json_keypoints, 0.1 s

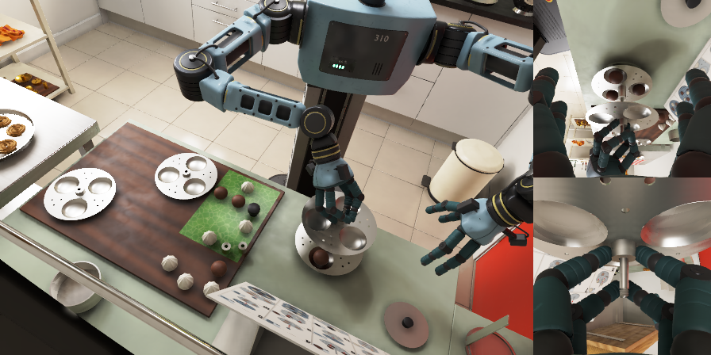R 525 -12 159, 56 43 -71, -60 80 0, 17, tips 19 -15 130, 19 18 130, -19 5 127, -19 -5 127. L 565 171 190, -10 -37 -92, 97 -26 0, 112, tips 19 66 131, 19 -66 131, -19 -66 131, -19 66 131. Base. Camera 973 -187 776, -65 -1 -76, -12 99 9
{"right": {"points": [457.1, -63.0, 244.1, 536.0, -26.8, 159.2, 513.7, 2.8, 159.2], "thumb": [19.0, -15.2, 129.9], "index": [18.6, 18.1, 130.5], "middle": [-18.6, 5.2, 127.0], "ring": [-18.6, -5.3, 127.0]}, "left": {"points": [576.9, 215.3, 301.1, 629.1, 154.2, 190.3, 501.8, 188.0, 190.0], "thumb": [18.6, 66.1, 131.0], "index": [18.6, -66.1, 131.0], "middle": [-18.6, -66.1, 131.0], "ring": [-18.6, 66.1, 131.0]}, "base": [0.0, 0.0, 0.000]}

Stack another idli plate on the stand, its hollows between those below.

{"right": {"points": [456.8, -63.4, 199.4, 531.2, -21.1, 114.6, 517.9, -3.5, 114.6], "thumb": [18.8, 2.3, 122.1], "index": [18.6, -10.8, 115.5], "middle": [-18.6, -12.5, 116.1], "ring": [-18.6, 12.4, 116.1]}, "left": {"points": [577.4, 215.4, 300.9, 629.5, 154.4, 190.0, 502.2, 188.2, 189.8]}, "base": [-0.2, -0.1, 0.000]}
